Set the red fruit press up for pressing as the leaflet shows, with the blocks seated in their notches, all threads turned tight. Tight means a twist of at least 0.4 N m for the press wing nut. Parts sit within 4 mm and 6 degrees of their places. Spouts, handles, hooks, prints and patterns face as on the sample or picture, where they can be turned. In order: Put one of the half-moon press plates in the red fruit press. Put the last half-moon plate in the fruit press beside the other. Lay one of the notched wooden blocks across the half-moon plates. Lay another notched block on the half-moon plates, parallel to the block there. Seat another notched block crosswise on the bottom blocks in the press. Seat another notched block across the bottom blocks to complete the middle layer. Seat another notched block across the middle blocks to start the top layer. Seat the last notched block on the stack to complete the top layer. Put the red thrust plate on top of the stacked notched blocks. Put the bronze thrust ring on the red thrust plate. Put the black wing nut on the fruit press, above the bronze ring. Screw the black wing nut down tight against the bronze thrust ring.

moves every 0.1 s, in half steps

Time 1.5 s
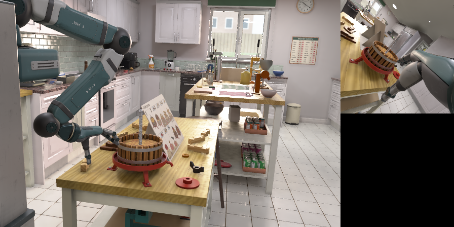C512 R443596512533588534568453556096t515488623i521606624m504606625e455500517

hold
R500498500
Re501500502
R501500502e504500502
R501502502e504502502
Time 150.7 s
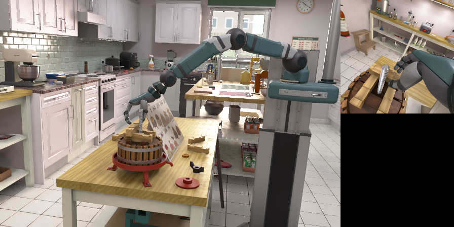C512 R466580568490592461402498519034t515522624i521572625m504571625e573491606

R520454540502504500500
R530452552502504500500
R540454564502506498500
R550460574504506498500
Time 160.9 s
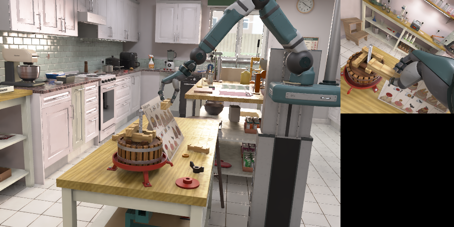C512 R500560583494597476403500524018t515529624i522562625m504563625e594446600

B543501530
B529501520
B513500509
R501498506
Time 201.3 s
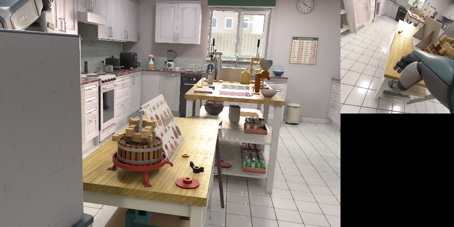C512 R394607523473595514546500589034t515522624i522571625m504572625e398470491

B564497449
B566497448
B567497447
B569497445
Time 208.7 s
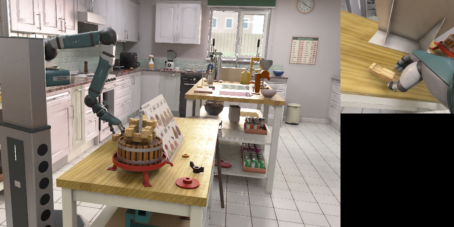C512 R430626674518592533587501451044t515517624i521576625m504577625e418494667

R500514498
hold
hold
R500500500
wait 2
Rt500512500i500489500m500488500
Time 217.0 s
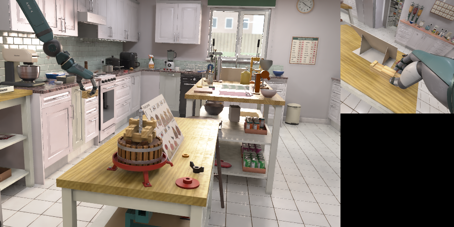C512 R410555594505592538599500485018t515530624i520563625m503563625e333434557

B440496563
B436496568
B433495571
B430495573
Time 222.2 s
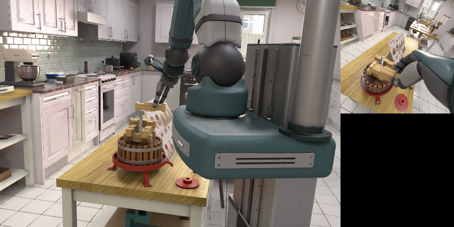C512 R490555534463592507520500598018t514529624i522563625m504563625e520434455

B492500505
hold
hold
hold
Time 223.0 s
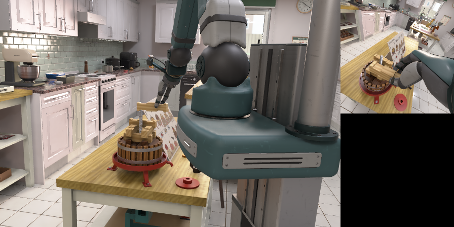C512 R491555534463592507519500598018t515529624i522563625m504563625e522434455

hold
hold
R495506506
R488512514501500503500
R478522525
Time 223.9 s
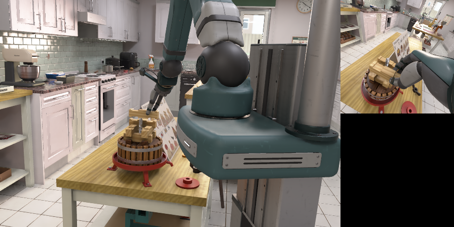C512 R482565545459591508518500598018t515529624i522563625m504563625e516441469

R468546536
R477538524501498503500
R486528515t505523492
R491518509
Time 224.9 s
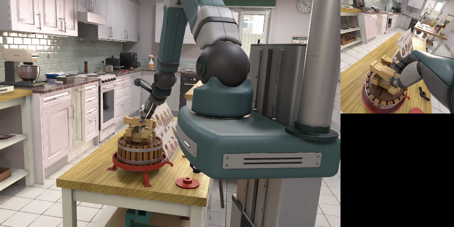C512 R477574550457590508517499598018t517529624i522563625m504562625e511450479

hold
hold
R501502498503498499500
R499506497506494496500
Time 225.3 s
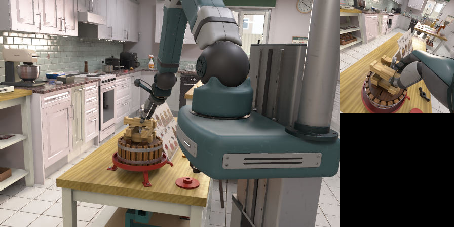C512 R477574550458590509516498599018t516529624i522563625m504562625e511450479

R499510497507492495500
R499510497506494496500
R499512497504496497500
R500512500
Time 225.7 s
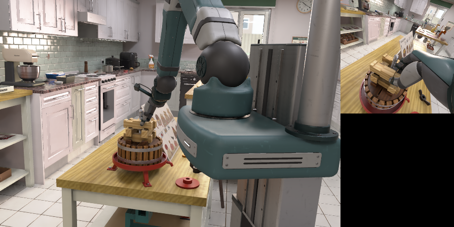C512 R477577550460591511512494599018t516529624i522563625m504562625e510452481

R500512500
R500510500
R500510500
R500510500
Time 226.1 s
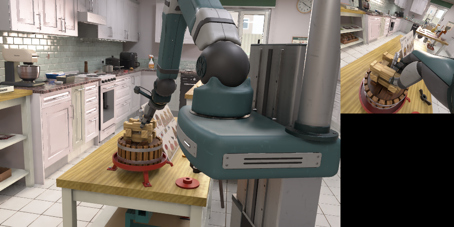C512 R477579550460591511512493599018t516529624i522563625m504562625e510454482

R500510500
hold
hold
R500500500
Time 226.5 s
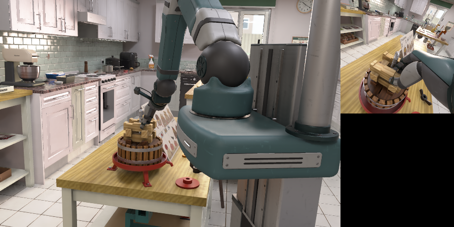C512 R477580550460591511512493599018t516529624i522563625m504562625e510454483

R500500500
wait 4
Rt500512496i499492497m500496498
Rt500501500i500499500m500499500
Rt500498500i500502500m500502500
Rt500496500i500504500m500504500
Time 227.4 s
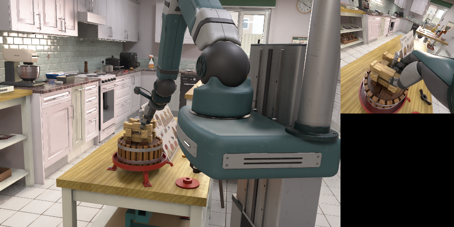C512 R477580550460591511512493599021t516527624i522564625m504563625e510454482

Rt500494500i500507500m500509500
Rt499494500i500507500m500508500
Rt499497500i500504500
hold
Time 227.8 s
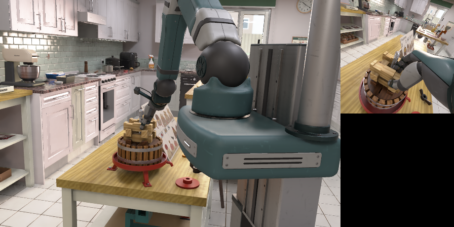C512 R477580550460591511512494599034t516522624i522571625m504571625e510454483

hold
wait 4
R503496499
R505488498500502500500
R511480496
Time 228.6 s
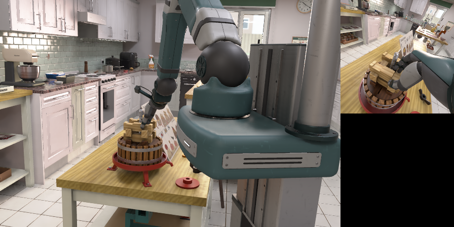C512 R478578550460591511513494599035t515522624i522571625m504572625e510453482

R518474496500502500500
R526472493500504500500
R534480490499504497500
R542494488498504495500
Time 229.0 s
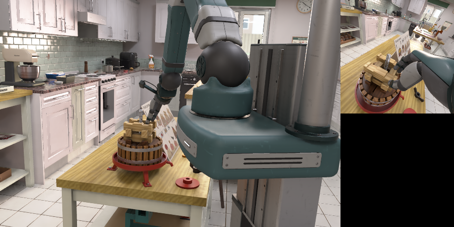C512 R484573548462592512515494599035t515522624i522571625m504572625e513449478

R550514485498504495500
R558540483497504492500
R565560482496504491500
R569574479495504488500
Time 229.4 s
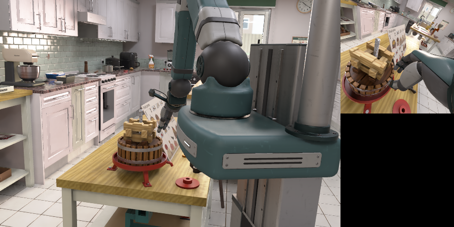C512 R496583544467594511518495598035t515522624i522571625m504572625e517451482

R572580478495504488500
R572582478494506490500
R572580478494506490500
R569578479494504490500
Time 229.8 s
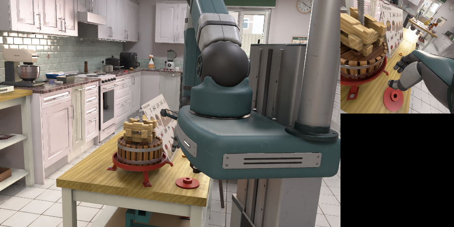C512 R511600539475596508521498598035t515522624i522571625m504572625e522462492

R564570481496504491500
R553558484495504493500
R542544488496504494500
R529530492497502496500
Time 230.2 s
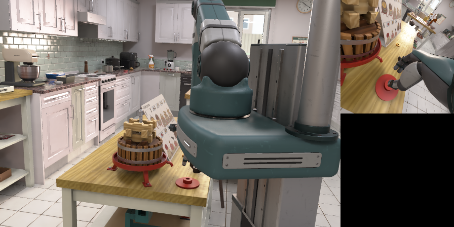C512 R521612536480598505524500597035t515522624i522571625m504572625e528472499

R519518494
hold
R503502499500500500500
hold
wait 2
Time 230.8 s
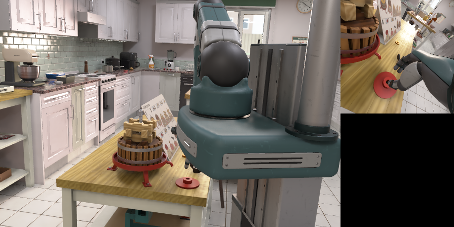C512 R523613536481598505524500597035t515522624i522571625m504572625e530474500

R502508501t500489500i500512500m500511500
R502522501
R502538501500500500500
R502548501
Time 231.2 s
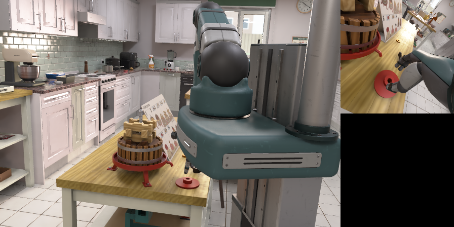C512 R523618536481598505524500597055t515512624i522582625m504582625e530479502

R502550501
R500546500
R500536500
R500524500
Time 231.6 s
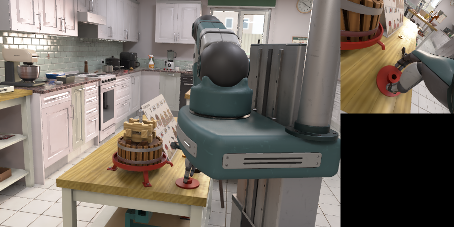C512 R523628536481598505524500597057t515511624i522583625m504583625e530488506

R501514498
R501508498
R500504500
hold
Rm500501500
hold
R500500500
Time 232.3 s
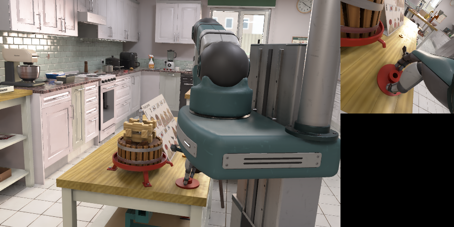C512 R523630536481598505524500597057t515511624i522583625m504583625e530491506

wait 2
R500498500t500513500i500488500m500488500
R500496500
R500496500t500512500i500488500m500488500
Rt500509500m500495500
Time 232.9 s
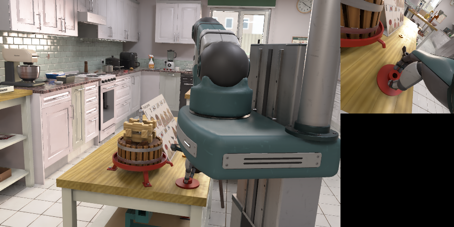C512 R523629536481598505524500597035t515521624i522572625m504572625e530490506

Rt500496500i500495500m500495500
Rt500498500i500499500m500499500
Rt501513497i499490498m500495499
Rt503530491i499482494m500491496
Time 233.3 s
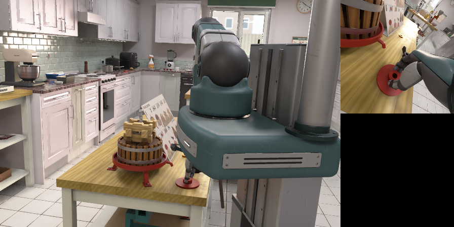C512 R523629536481598505524500597030t515523624i521568625m504569625e530490506

Rt504539485i499475491m501487495
Ri499476490
R500496500t504538485i498474490m501485495
R500490500
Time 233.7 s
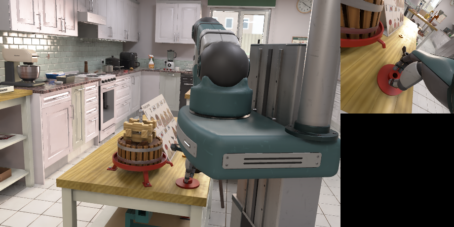C512 R523629536481598505524500597027t515525624i523566625m504568625e530490506

R500480500
R500470500t505535486i498477491m501487495
R496454500t504530490i498481494m501489496
R492436503500498500500t503526492i498484495m501491497
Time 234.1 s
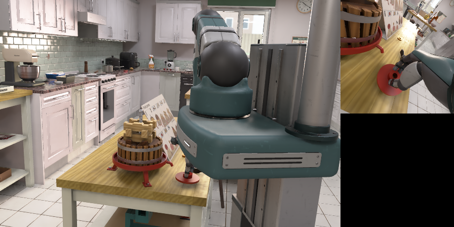C512 R523621536481598505524500597028t515524624i522566625m504568625e530484504

R487424507500496500500t503523494i498486496m500492497
R482414509500494500500t503520495i499487496
R473408513500494500500t502518496i499489497m501493498
R466404514500492500500t502517496m501494498
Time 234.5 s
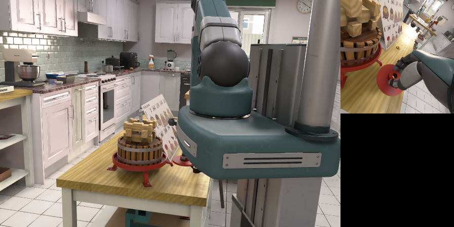C512 R518604538481598504520500598029t515523625i522567625m504568626e527468496

R461400516500490500500t502520494i499487496m501493497
R459398519500490500500t502523493i499486495m501492497
R459400519500490500500t503525492i499484495m501491496
R457400518500492500500t503529490i498482494m501490496
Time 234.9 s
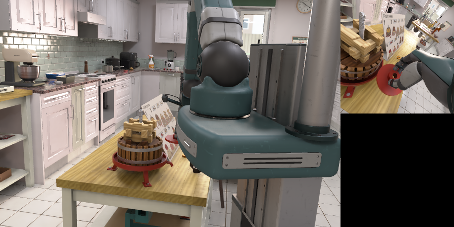C512 R510583542481598503513500599028t515524624i522566625m504568625e524451483

R457400518499492502500t503531489i498480493m500489496
R456400520500492500500
R451410522500490500500
R444422526500488500500t503530490i499480493
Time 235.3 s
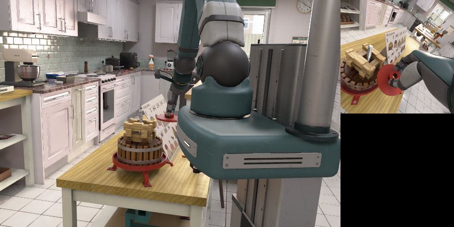C512 R500563547480598501506500600028t515524624i521567625m503568625e522441469

R435438530500488500500t503528491i499481494
R429456534500488500500t503526491i499483494m501490496
R421474536500486500500t502525493i499484495m501491497
R418490537500486500500t502523493i499485495
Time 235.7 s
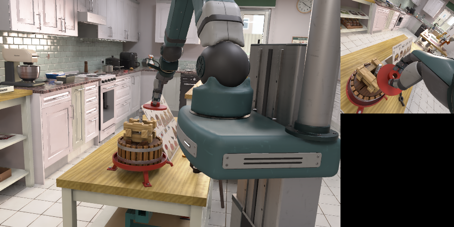C512 R485556554481598499496501600028t515524624i522567625m503568625e518440467

R426498532500488500500t502522493
R438500525502490501500t502522494i498486496m501492497
R457500518502494501500
R472498511t502525493i499484495m501491497
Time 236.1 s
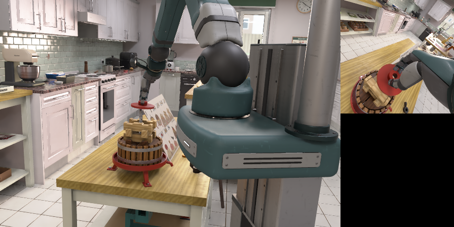C512 R474557559481598497490501600028t515524624i521567625m503568625e513444472

R487498504500498500500t502525492
hold
R498498499502500501500i498484495
hold
